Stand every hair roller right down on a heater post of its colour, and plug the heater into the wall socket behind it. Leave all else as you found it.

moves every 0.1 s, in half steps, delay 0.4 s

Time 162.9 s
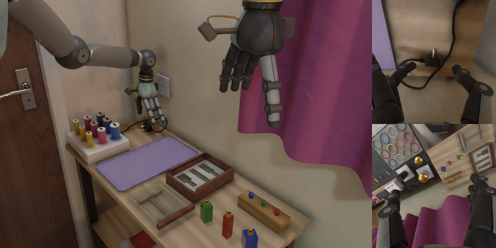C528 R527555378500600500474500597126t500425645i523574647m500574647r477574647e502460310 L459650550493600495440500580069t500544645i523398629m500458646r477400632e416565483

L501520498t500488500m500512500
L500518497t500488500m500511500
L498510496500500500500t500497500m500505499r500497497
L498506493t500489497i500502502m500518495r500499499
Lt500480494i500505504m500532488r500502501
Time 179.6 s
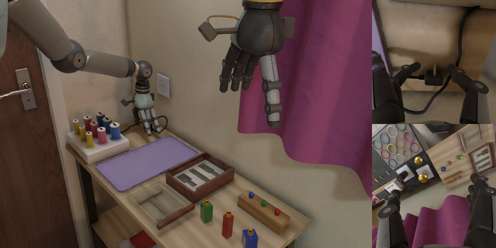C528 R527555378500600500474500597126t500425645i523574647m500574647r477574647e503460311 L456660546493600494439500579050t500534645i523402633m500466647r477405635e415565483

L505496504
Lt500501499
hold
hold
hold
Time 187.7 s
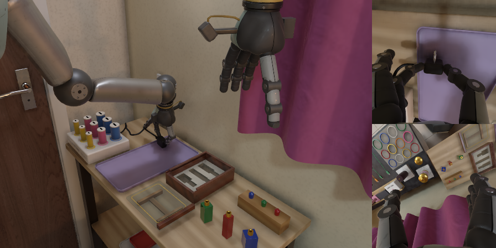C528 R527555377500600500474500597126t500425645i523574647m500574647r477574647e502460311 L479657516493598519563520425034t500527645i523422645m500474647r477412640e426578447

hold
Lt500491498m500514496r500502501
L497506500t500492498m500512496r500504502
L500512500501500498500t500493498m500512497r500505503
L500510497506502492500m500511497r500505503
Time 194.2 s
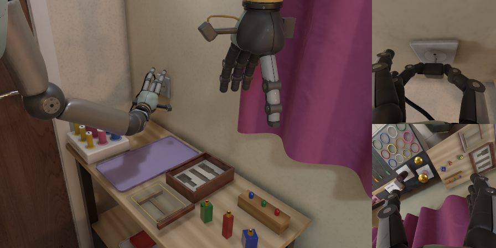C528 R527555378500600500474500597126t500425645i523574647m500574647r477574647e503460311 L472622552527486595491598516033t500525644i523421645m500475646r477421645e409584439

Li500501500m500556461r500501501
hold
hold
hold
hold
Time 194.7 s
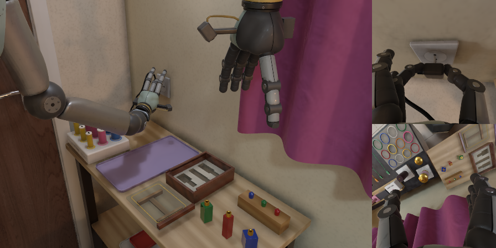C528 R528556378500600500474500597126t500425645i523574647m500574647r477574647e503460311 L473623552527486595491598516033t500525644i523422645m500475646r477421645e410584439

hold
L504494501
hold
L502496501
L499498502t500460478
L500496500
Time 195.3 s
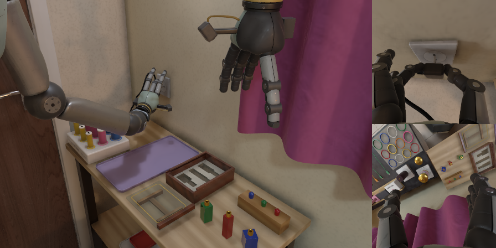C528 R527555377500600500474500597126t500425645i523574647m500574647r477574647e503460311 L473622551527487595491598516033t500525644i523422645m500475646r477422645e410584439

L498494499
hold
hold
L500496500
L502496501
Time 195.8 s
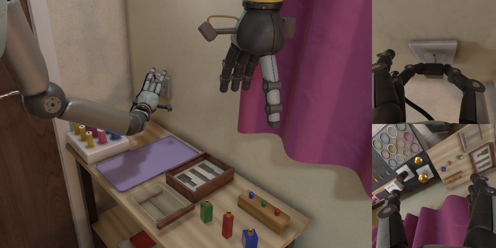C528 R527555378500600500474500597126t500425645i523574647m500574647r477574647e503460311 L473622551527487595491598516033t500525644i523422645m500475646r477422645e409584439

hold
L503498502
L502496501
L501496498
L502498497
hold
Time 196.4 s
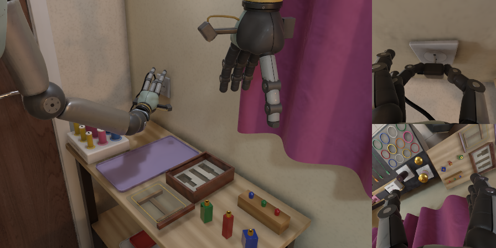C528 R527555377500600500474500597126t500425645i523574647m500574647r477574647e503460311 L473622552527487595491598516033t500525644i523422645m500475646r477422645e410584439

L498500496
L500500497
L502500501
L502496501
L502496501
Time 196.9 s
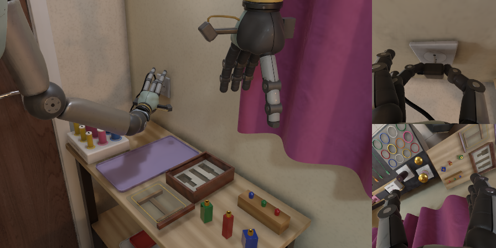C528 R527555378500600500474500597126t500425645i523574647m500574647r477574647e503460311 L473622551527486595491598516033t500525644i523422645m500475646r477422645e410584439

hold
L498496503
hold
L498498503
L494496501
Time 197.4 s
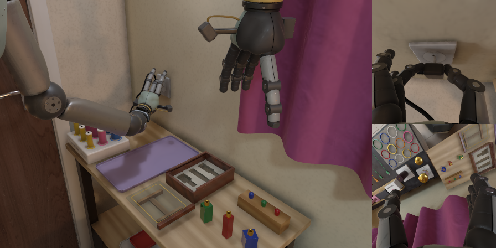C528 R527555377500600500474500597126t500425645i523574647m500574647r477574647e503460311 L473623551527487595491598516033t500525644i523422645m500475646r477422645e410584439

L496494502
L499496502
L502498501
L504496501
hold
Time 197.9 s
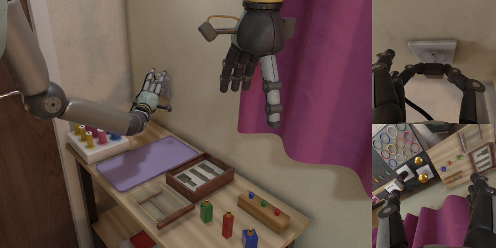C528 R527555378500600500474500597126t500425645i523574647m500574647r477574647e503460311 L472623552527487595491598516033t500525644i523422645m500475646r477422645e409584440

L503496500
L501496498
L501494498
L500492500
L500492497
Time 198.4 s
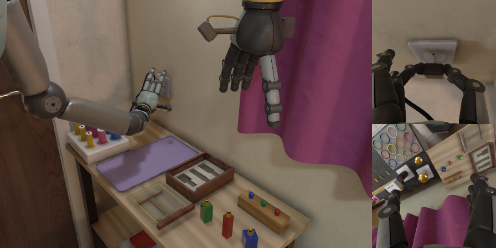C528 R527555377500600500474500597126t500425645i523574647m500574647r477574647e503460311 L472623552527487595491598516033t500525644i523422645m500475646r477422645e410584440

L501492496
L501494498
L502498501
hold
L500498503
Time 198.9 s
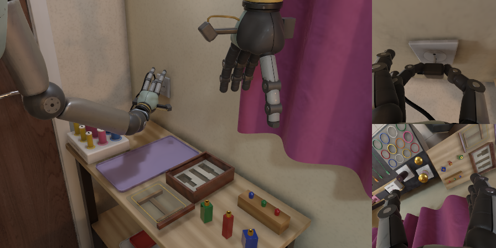C528 R527555378500600500474500597126t500425645i523574647m500574647r477574647e503460311 L472622552527487595491598516033t500525644i523422645m500475646r477422645e409584439

hold
L501498498
L502496497
hold
L501498496
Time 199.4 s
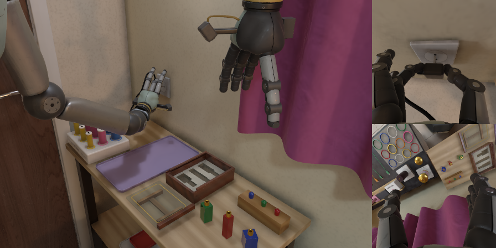C528 R527555377500600500474500597126t500425645i523574647m500574647r477574647e503460311 L472622552527486595491598517033t500525644i523422645m500475646r477422645e409584439

hold
L501496496
L498498496
hold
L500498500
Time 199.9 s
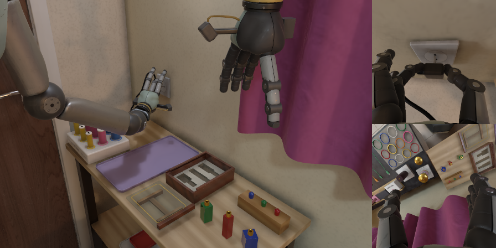C528 R527555378500600500474500597126t500425645i523574647m500574647r477574647e503460311 L473622551527487595491598516033t500525644i523422645m500475646r477422645e409584439

L503496502
L503496502
L503496502
L504496505
L504496505
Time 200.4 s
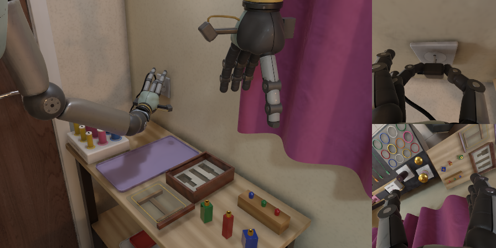C528 R527555378500600500474500597126t500425645i523574647m500574647r477574647e503460311 L473622551527487595491598516033t500525644i523422645m500475646r477422645e410584439

L504496505
L504496505
L504496505
L505496506
hold
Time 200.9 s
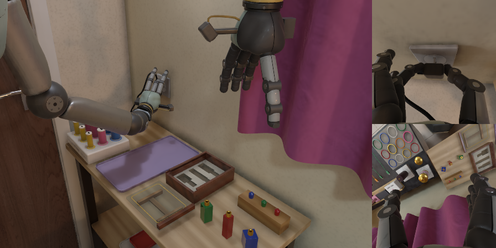C528 R527555377500600500474500597126t500425645i523574647m500574647r477574647e503460311 L474622552527487595491598516033t500525644i523422645m500475646r477422645e411584440

L505494506
hold
L507494508
L507494508500500497500
L505496506
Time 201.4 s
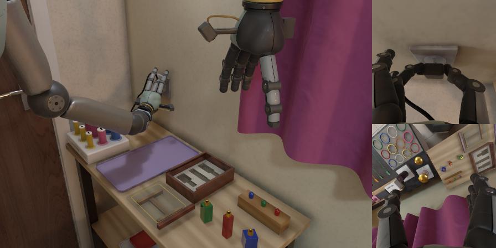C528 R527555377500600500474500597126t500425645i523574647m500574647r477574647e503460311 L475622552527487595491598516033t500525644i523422645m500475646r477422645e412583440

hold
L503494502
L505494504
hold
L504496505502498501500
L505496506
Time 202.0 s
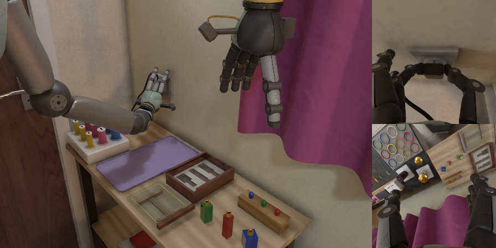C528 R527555377500600500474500597126t500425645i523574647m500574647r477574647e503460311 L475622552526487596492598516033t500525644i523422645m500475646r477422645e413583441

hold
L506494505
hold
L507494508
hold
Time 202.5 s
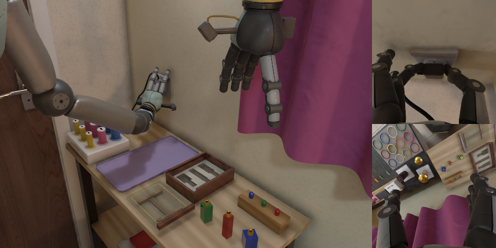C528 R527555377500600500474500597126t500425645i523574647m500574647r477574647e503460311 L476622553525486596491598516033t500525644i523422645m500475646r477422645e414583441

L506494505500500500500
L505496504
hold
hold
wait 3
L503496502
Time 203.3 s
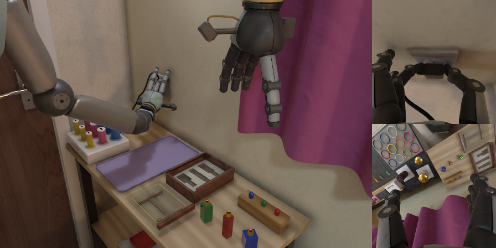C528 R527555377500600500474500597126t500425645i523574647m500574647r477574647e503460311 L476622553525486596491598516033t500525644i523422645m500475646r477422645e415583441

hold
hold
L505496504
L498498499
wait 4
L498498499499498502500
L498496499496498505500t500464482i500501501m500551469r500501500
L497496498492498511500t500469486i500503501m500545476r500502500
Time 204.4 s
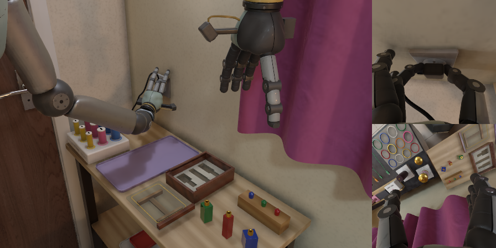C528 R527555377500600500474500597126t500425645i523574647m500574647r477574647e503460311 L476622553525486596492598516033t500525644i523422645m500475646r477422645e414583441

L496496495488498516500t500474490i500505502m500538483r500503501
L495496494485498516500t500480493i500505502m500530489r500505502
L496498495485496516500t500486496m500521494
L498500499489496514500t500489497i500502501m500516496r500501500
Lt500490498i500501501m500513497r500498499
Lt500491498m500512497r500496498
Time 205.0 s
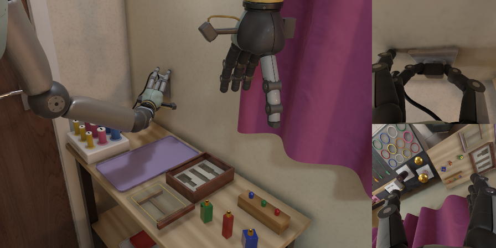C528 R527555377500600500474500597126t500425645i523574647m500574647r477574647e503460311 L475622552525494597484598510034t500526644i523424645m500475646r477425646e409584438

Lt500492498i500501500m500511498
Lt500490497i500498499m500517495r500494498
L508498506t500478492i500495497m500535485r500492496
L510498510t500465483m500551469
L514498515t500460478i500497499m500556462r500498499
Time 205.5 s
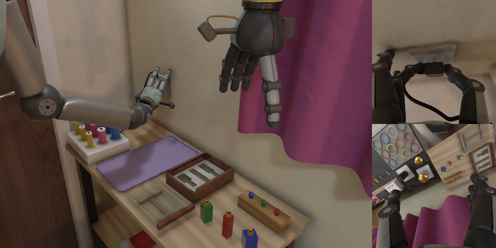C528 R527555377500600500474500597126t500425645i523574647m500574647r477574647e503460311 L474622552524499597479598506036t500527645i523422645m500473647r477425646e408584437

L518496519t500461479i500499500m500555463r500502501
L520496523496498505500t500462480i500501501r500504502
L522496524496498505500t500462480
L524494525498498506500t500462479m500556462
L522494527498500506500
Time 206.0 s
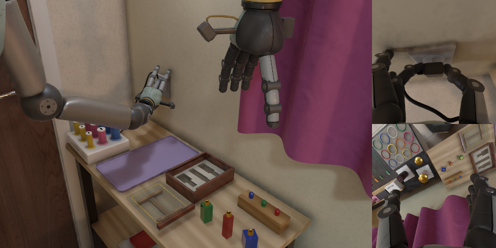C528 R527555377500600500474500597126t500425645i523574647m500574647r477574647e503460311 L474622552524499597480598506033t500525644i523421644m500474646r477418643e409584438

L524494528
L524494528495498506500t500461478i500502501m500557460r500501501
L526492529498498506500
L526492529498500506500t500461477m500558458
L526492529498500506500t500460477m500559457
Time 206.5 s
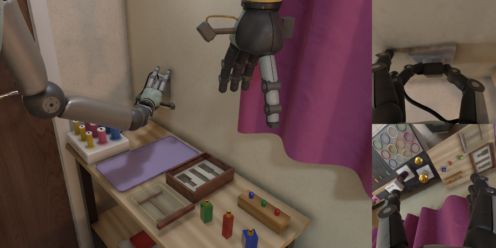C528 R527555377500600500474500597126t500425645i523574647m500574647r477574647e503460311 L475623553526495597482598509033t500524644i523420644m500473646r477421644e410584440

L524492531498500506500r500501500
hold
hold
L526492529497498508500
L527492530498494506500
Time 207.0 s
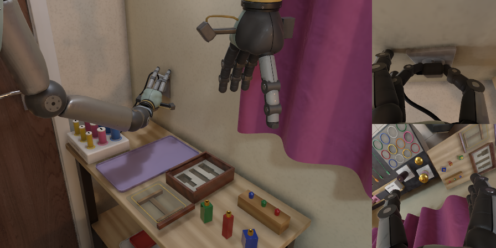C528 R527555377500600500474500597126t500425645i523574647m500574647r477574647e503460311 L475623553527493596485598511033t500523643i523420644m500473646r477422645e411583441

L527492530498488506500
L529492532498488506500
L529490532
hold
L526490532493500510500
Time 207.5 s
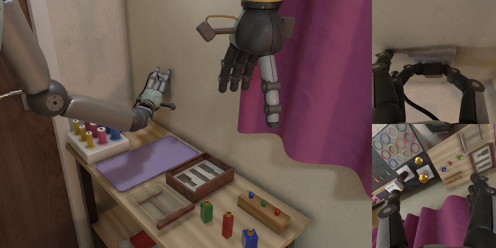C528 R527555376500600500474500597126t500425645i523574647m500574647r477574647e503460311 L476623553525492597485598512033t500523643i523420644m500473646r477423645e415583442

L526490532493504510500
L525490534493508510500
L525490534493510510500
L525490534493510510500
L525490534496508509500
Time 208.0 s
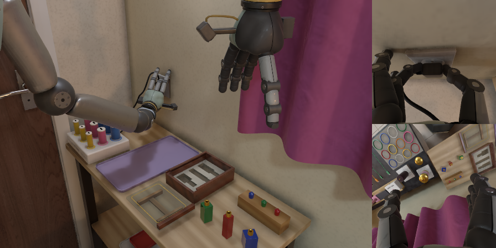C528 R527555377500600500474500597126t500425645i523574647m500574647r477574647e503460311 L476623553523491597486598512033t500523643i523420644m500472646r477423645e415583442

L526490535496506509500
L526490535497502508500
L528490533498496506500
L529490534500490507500
L530490533500488507500
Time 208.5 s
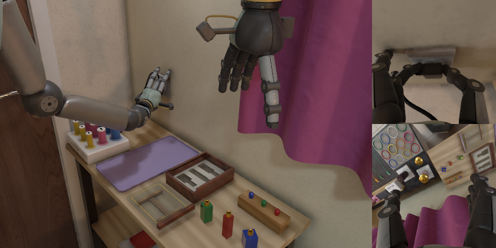C528 R527555376500600500474500597126t500425645i523574647m500574647r477574647e503460311 L476623553532494595485598511033t500522643i523419644m500472646r477423645e407584442

hold
hold
hold
L512490517t500464481m500559461
L500492503493496510500t500469485i500506503m500554469r500502501
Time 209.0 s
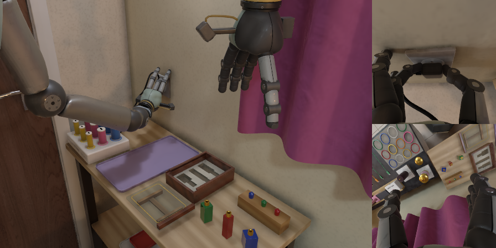C528 R527555376500600500474500597126t500425645i523574647m500574647r477574647e503460311 L476623553527492596485598512033t500522642i523419643m500472646r477423645e412583442

L499494502492496511500t500473489i500507503m500547476r500504502
L499494502489496514500t500478492m500540483r500506502
L502494501488496516500t500484495m500531489r500506502
L502496504488494516500t500489497m500522494r500503501
Lt500491498m500516496r500498500
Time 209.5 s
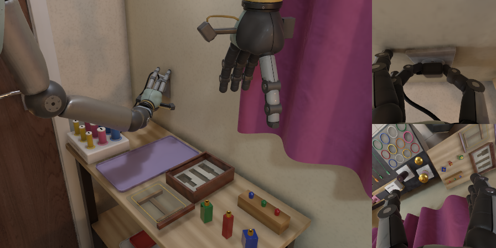C528 R528556378500600500474500597126t500425645i523574647m500574647r477574647e503460311 L475623553527494596484598511033t500523643i523419644m500472646r477423645e409584440

Lt500492498i500505502m500514497r500496499
Lt500493498i500504502m500513497r500496498
L505498506494496511500t500494498m500512497r500497498
Lt500490497i500501501m500518495r500494497
L509498512t500477491i500497499m500538484r500491496
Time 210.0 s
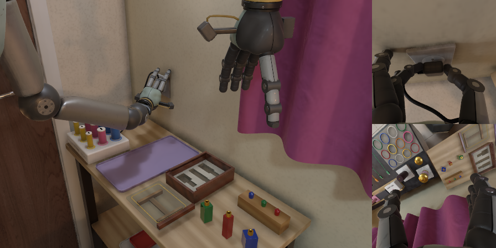C528 R527555377500600500474500597126t500425645i523574647m500574647r477574647e503460311 L475622552527499596480598507036t500526645i523419644m500473647r477427647e407584439

L512498514t500463481m500555465
L517496518t500459476i500501500m500560456r500498499
L519496522i500502501r500502501
L522494524t500462478i500504502m500559458r500504502
L524494525
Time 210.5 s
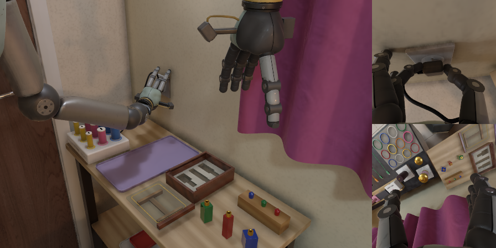C528 R527555377500600500474500597126t500425645i523574647m500574647r477574647e503460311 L474623552527499596479598507035t500525644i523418643m500472647r477419643e407584439

L524494528494496508500t500462478m500560457r500503501
L526494529
L526494529496498509500i500505503m500561456r500501501
L526494532497498508500
hold
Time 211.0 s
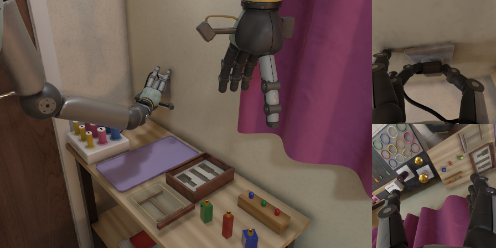C528 R527555377500600500474500597126t500425645i523574647m500574647r477574647e503460311 L475623553527498596480598508033t500523643i523417643m500472646r477420644e408584440

L527492530
L529492532494498508500
hold
hold
Lt500462478i500494497r500501500
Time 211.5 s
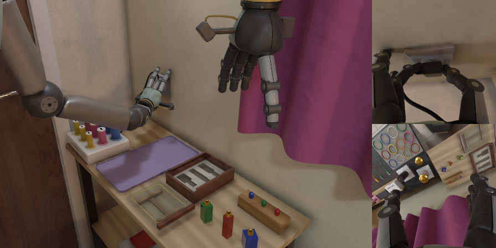C528 R527555376500600500474500597126t500425645i523574647m500574647r477574647e503460311 L475623553527497596481598509033t500522643i523417643m500471646r477422645e409584441

Li500483488
Li500477483
Li500478481
L524494528i500485486m500551472
Li500496496m500551472
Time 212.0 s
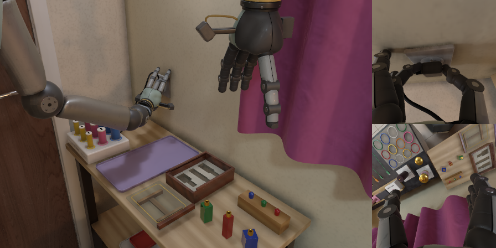C528 R527555376500600500474500597126t500425645i523574647m500574647r477574647e503460311 L475623553527497596481598509033t500522643i523411640m500471646r477423645e409584441

L523496530499502504500i500504504
Li500506506
hold
hold
L507500510499500502500t500479492m500530491
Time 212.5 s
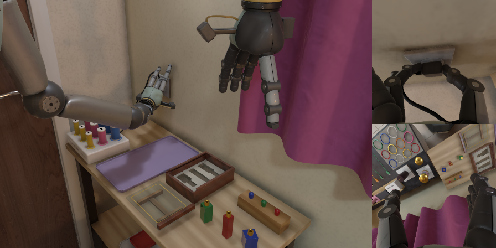C528 R527555377500600500474500597126t500425645i523574647m500574647r477574647e503460311 L475623554526498597479598507033t500522642i523393625m500471645r477423645e410584441

L510494513498502503500t500499500i500498499m500501501
L509494512t500501500m500501500
L505492506m500500501
L502494501t500500499
L498496499500500503500m500498501
L500496497t500503500m500494501r500498499
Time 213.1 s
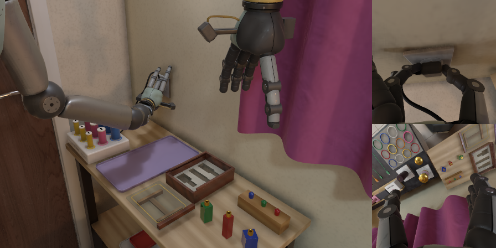C528 R528556377500600500474500597126t500425645i523574647m500574647r477574647e503460311 L475623554526499596479598507036t500524643i523394626m500470644r477423645e409584440

L501496496t500508501i500501500m500492502r500487493
L501496488t500511502m500492502r500486492
L499496482t500508502m500491502r500486492
L493498480498506493500t500504501i500499499r500488492
L486498482495512486500m500501500r500490493
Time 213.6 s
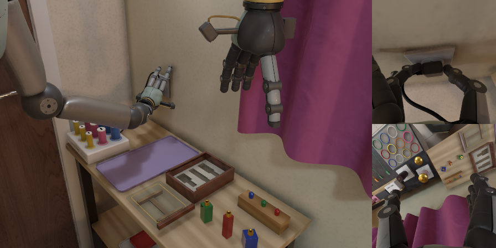C528 R528556378500600500474500597126t500425645i523574647m500574647r477574647e503460311 L475623553527499596478597507040t500527643i523396628m500469645r477422645e407584439

L478496486492516481500m500504499r500491493
L473496490490518477500i500496496m500505499
L472496494490516480500
L478494499494512485500m500502500
L487496500
